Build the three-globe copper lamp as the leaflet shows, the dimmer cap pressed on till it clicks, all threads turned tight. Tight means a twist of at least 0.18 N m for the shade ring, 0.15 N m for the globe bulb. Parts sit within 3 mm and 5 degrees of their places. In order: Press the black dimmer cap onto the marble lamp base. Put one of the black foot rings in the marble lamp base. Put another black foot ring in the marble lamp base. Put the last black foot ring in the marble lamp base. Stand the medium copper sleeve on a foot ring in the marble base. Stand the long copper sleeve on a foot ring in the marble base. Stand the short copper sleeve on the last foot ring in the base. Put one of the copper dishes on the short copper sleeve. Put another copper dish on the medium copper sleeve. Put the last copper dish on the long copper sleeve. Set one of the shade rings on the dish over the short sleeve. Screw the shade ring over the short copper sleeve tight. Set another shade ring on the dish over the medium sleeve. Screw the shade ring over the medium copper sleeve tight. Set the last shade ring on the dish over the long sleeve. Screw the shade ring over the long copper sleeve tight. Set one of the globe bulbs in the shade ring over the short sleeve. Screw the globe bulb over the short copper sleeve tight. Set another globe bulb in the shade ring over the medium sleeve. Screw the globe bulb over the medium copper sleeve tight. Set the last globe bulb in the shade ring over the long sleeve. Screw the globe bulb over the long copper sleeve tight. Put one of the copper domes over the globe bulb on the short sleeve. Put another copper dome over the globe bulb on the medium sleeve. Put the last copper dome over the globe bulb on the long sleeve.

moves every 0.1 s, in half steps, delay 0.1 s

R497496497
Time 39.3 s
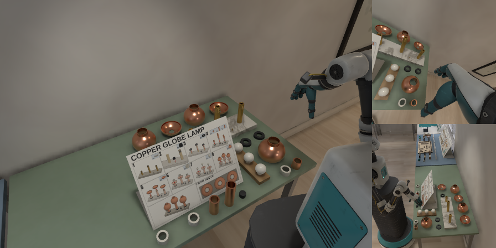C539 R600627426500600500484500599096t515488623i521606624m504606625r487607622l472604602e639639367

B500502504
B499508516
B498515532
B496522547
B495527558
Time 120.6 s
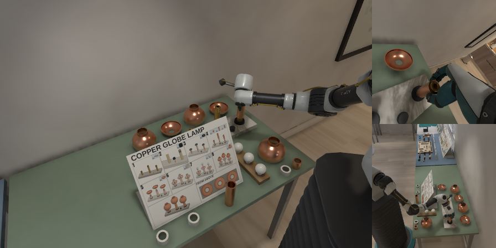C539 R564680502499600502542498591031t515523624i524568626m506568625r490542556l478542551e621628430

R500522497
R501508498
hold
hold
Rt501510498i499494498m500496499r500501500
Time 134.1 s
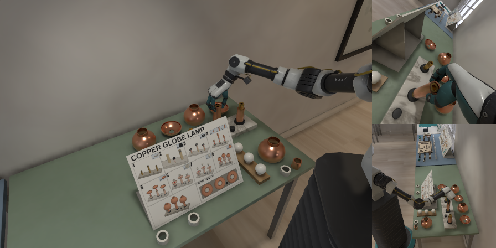C539 R531668484499600501408500461030t516523625i525566626m506569625r490543556l478542551e611614440

R500526497
hold
R502500497
hold
hold
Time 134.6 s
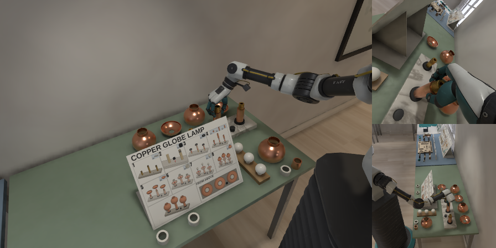C539 R531675484499600502408500461030t516523625i525566626m507569625r490543556l478542551e608617438

Rt500507499i499496499m500497499
Rt499500500i500500501m500499500
Rt500498500i500502500m500502500
Rt500496500i500504500m500504500
Rt500494500i500510499m500508500r500499502l500499501
Ri499509499m500506500r500500504l500499504
Rt500499499i499505499m500503500r500499504l500499503
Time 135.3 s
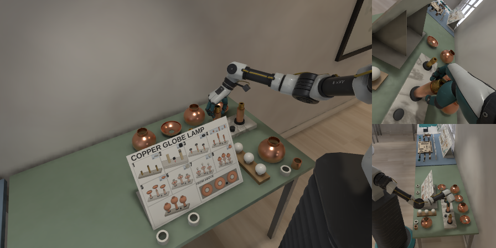C539 R531675484499600502408500461043t516517625i525574626m507575625r490542557l478541552e608617438

Rt500501500r500497504l501499505
Ri500499500r500498504l500500503
Rr500499505l500500503
R501488498
R501474498
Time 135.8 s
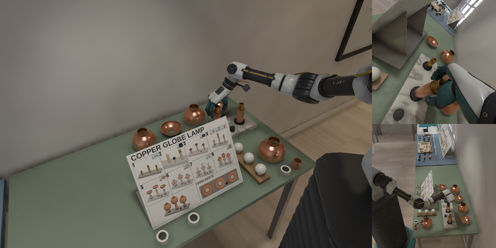C539 R531675484499600502408500461044t516517625i524576625m507577625r490540564l478540558e608617438

R502454497l501500501
R502432497
R502428497500502500500t499496500i500504500m500504500
R501440496500506500500l500499501
R500462490500516500500
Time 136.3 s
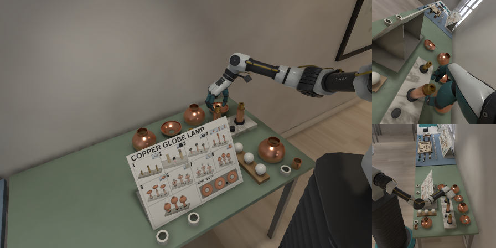C539 R531663484499600502407500462048t515515625i524578625m507579625r490540566l479540559e612613441

R497476480500530500500
R497482470498546499500
R499486462498556499500
R499490457500562500500
R503494452499562502500
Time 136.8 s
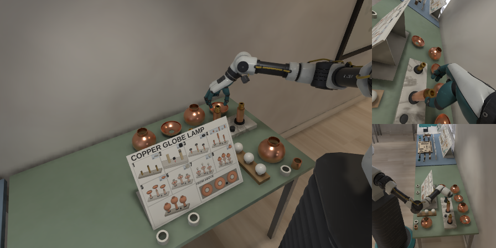C539 R530658478501600502400501495052t515513625i524580625m507581625r490540566l478539560e624608444

R507498450499560502500
R512502447499560502500
R522510439500564500500
R534514433498568499500
R553524422498572499500
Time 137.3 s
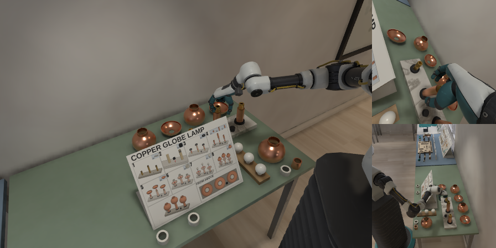C539 R534660465501600501411500545052t515513625i524580625m507581625r490540566l478539560e635608442

R573532412500576500500
R593540407500578500500
R608542411500576500500
R620542419498570499500
R626542431500566497500
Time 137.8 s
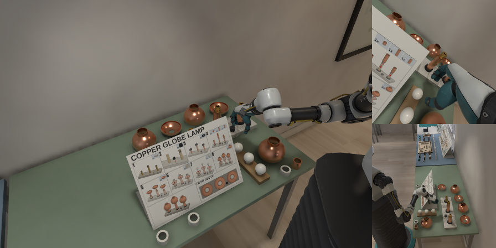C539 R554668445499600501455499589052t515513625i524580625m507581625r490540566l478539560e645630422

R631540440500564497500
R635538448500562497500
R637534457498560496500
R639536464497558498500
R634544470498556499500
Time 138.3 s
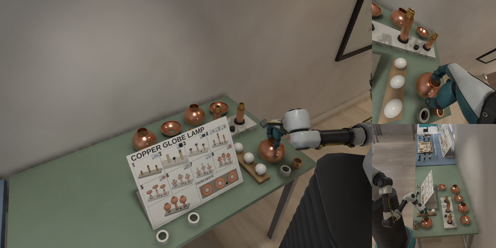C539 R587677432500600500506500600052t515513625i524580625m507581625r490540566l478539560e664635399

R629554474500552497500
R607562480500544497500
R575568486500530497500
R543564492498518499500
R516552495
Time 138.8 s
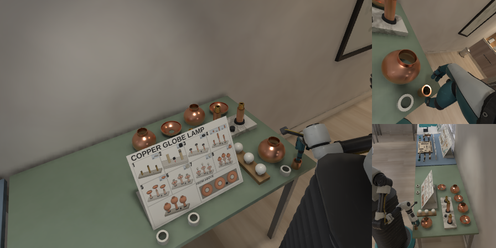C539 R614692427500600500541500591052t515513625i524580625m507581625r490540566l478539560e680625390

R502530497
R497512498
hold
hold
R498498499
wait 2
R496498499
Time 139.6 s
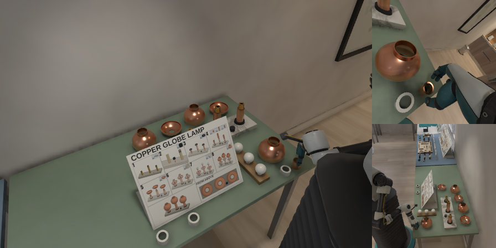C539 R615698427500600499543501590052t515513625i524580625m507581625r490540566l478539560e679626386

R494498501
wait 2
R498498499
hold
R498500499
R498510499503500500500
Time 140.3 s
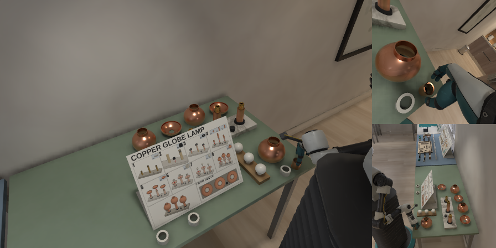C539 R615698427500600499543501590052t515513625i524580625m507581625r490540566l478539560e679627386

R497522500
R497530500
R497532500t500506500i500496500m500495500
R498522499i500495500
R497510498t500506500i500495500m500495500
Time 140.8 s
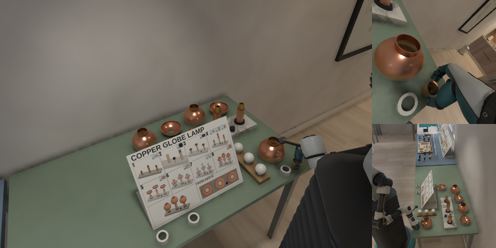C539 R615704428500600500543500590047t515516625i524578625m507578625r490540566l478539560e677629383

R497500498t500505499i500496500m500495500
Rt500504499i500496500m500495500
R498498499t500504500i500496500m500495500
Ri500496500m500495500
R498498499t500498500i500496500m499500500
Rt500501500i499500500m500499500
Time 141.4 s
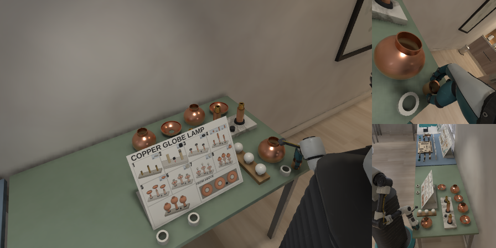C539 R615705428500600500543500590034t515522625i524570625m506570625r490540566l478539560e676630382

Rt501508499i499499500m500497499r500500499l501500499
Rt501511498i499498499m500496498r500500497l501500497
Rt501508499m500497499
R498492499t500508498i500496499m500496499r500500497l501500497
R498480499r500500497l501501498
R492460497t500509498i500495499m500494498l501501498
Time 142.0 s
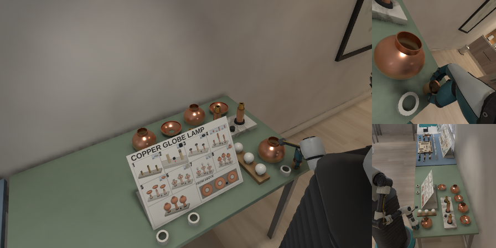C539 R615705428500600500543500590032t515524624i523571625m506570625r490540563l479539556e676630382

R481436496500496500500r500500497l500500498
R460416493500490500500
R434402488501482498500m500495499r500501497l500500498
R411400486500476500500t500510498l500501498
R395404484500470500500t501511498m500494499r500501498
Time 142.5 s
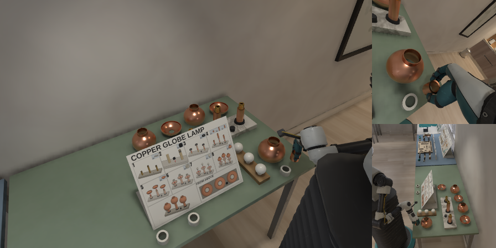C539 R608689427500600501537499593031t515524624i524570625m506570625r490540559l479540553e676629386

R385412484500464500500t501512497i499494499m499493498r500501498l500501499
R380418484500460500500l500501499
R377422484500456500500r500501499
R376426486501454498500
R376428486501450498500
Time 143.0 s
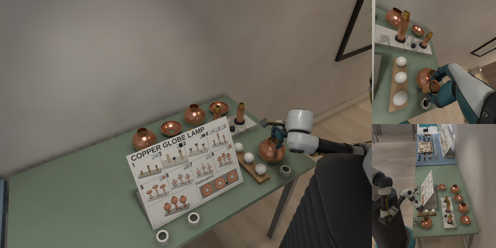C539 R581668423500600500507500600031t515524624i524570625m506570625r490542556l478541551e652647378

R374430486500448500500
R374434486500446500500
R371434486500442500500
R372436488500440500500
R371438486500438500500
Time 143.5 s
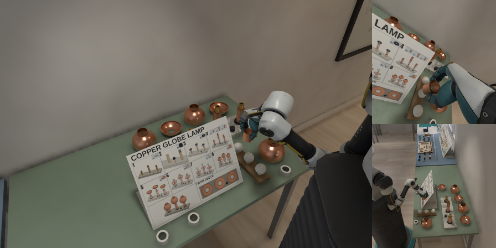C539 R550652421501600501464500593031t515524624i524570625m506570625r490542556l478541551e615654373

R371440486500436500500
R371442486499434502500
R370442488499432502500
R370444488499430502500
R376446490500432503500
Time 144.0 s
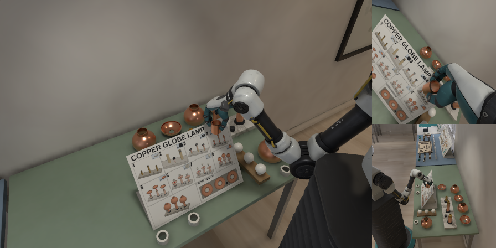C539 R518638418501600500421501561031t515524624i524570625m505570625r490542556l478541551e587646381

R392454492500440503500
R416464493499452502500
R443474493499466502500t500512498m501493498r499501500
R469484495499480502500
hold
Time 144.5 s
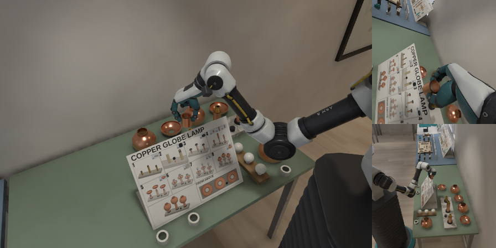C539 R494628417501600501402500519031t515524624i524570625m506570625r490542556l478541551e569634389

R500498497500498500500
hold
hold
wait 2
R502496497
R505496496
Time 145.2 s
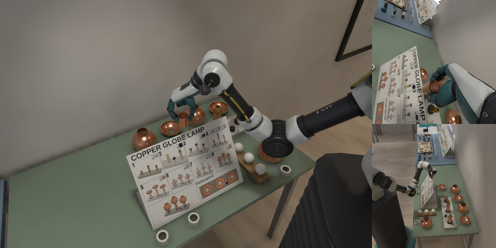C539 R492627416501600500401500515031t515524624i524570625m507570625r490543556l478541551e568633390

hold
hold
hold
hold
B502498509
B505494525
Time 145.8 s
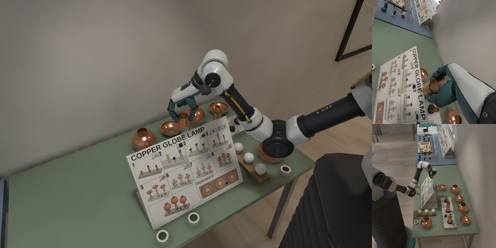C539 R492627416500600500401500515031t515524624i524570625m507570625r490543556l478541551e568633390

B508489542
B511485555
B513484562
B513484563
B512486556
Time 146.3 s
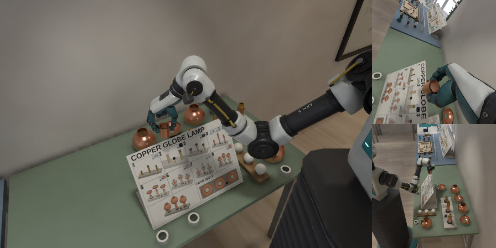C539 R474627401500600500400500497031t515524624i524570625m507570625r490543556l478541551e555633389

B509488545
B505493528
hold
hold
hold
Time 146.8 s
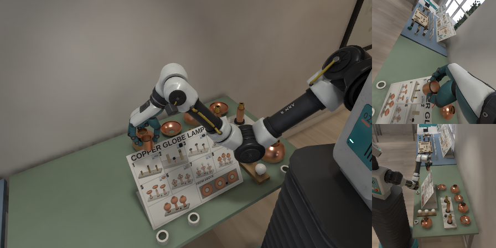C539 R464627389500600501401501486031t515524624i524570625m507570625r490543556l478541551e544633385

hold
hold
hold
hold
hold
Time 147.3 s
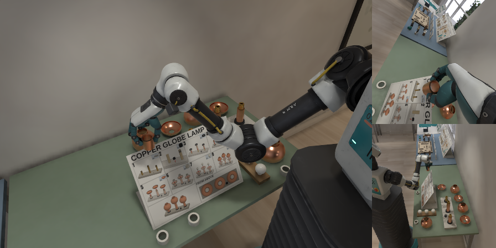C539 R464627389501600500401501486031t515524624i524570625m507570625r490543556l478541551e544633386

hold
hold
hold
R503498510500498500500
R506498528500494500500
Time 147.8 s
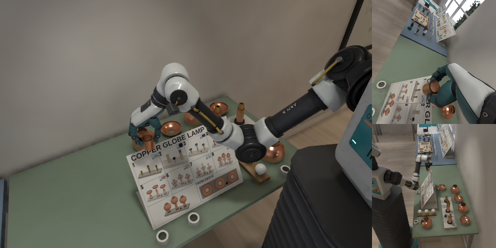C539 R464627389500600500401500486031t515524624i524570625m507570625r490543556l478541551e544633386

R513500558500488500500
R519504583500482500500
R524512609498478501500
R529522626498474501500
R534534629498474501500
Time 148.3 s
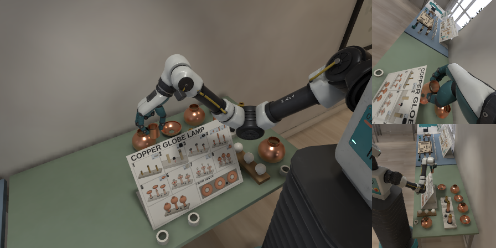C539 R467630408500600501404501473031t515524624i524570625m507570625r490543556l478541551e550632410

R539546626500474500500
R545560614500476500500
R549572606498476501500
R556582598498474501500
R559584593498472501500
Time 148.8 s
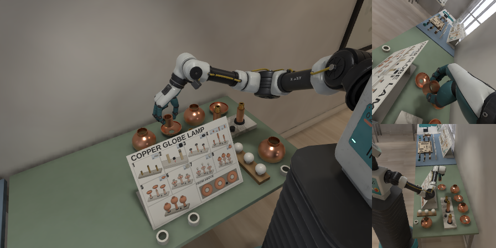C539 R477645438500600500412501453031t515524624i524570625m507570625r490543556l478541551e573616446

R564586589500468500500
R566582588500466500500
R564576579500466500500
R560566570500468500500
R547550553500474500500
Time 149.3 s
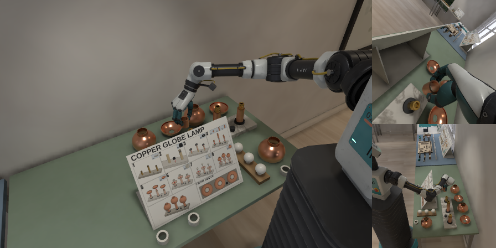C539 R493665459500600500428500431031t515524624i524570625m507570625r490543556l478541551e584605456

R532536533500482500500
R517526512500490500500
R507520502
R500510497
Rt502513497m499493498
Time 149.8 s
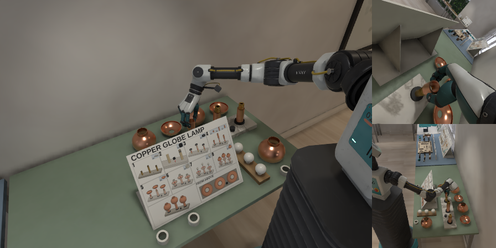C539 R498674466500600499436499423031t515524624i524570625m507570625r490543556l478541551e582608454

hold
hold
hold
hold
R502494499t500508498i500497499m500495498
Rt499508498
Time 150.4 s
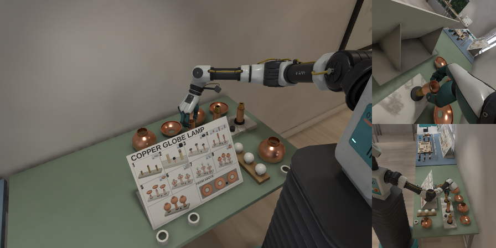C539 R498674466500600500436500423031t516524624i524570625m506569625r490543556l478541551e582609453

hold
Ri499497500m500496499
hold
hold
R500504497501500502500
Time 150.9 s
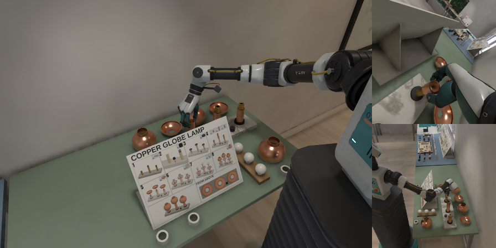C539 R498674466500600500436500423031t515524624i524570625m506570625r490543556l478541551e582609453

R501512494t500510498i500496499m500494498
R501518494501500502500
R501516494
R500514497501500502500
R500510497
